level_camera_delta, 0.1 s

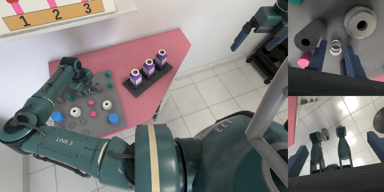R 362 348 352, 0 100 0, 100 0 4, 110. L -286 669 359, 0 100 0, 43 0 90, 34. Base. Camera 705, 1 90 44, 100 -1 0

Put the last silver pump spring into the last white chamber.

L500500500500500500483 B500500500
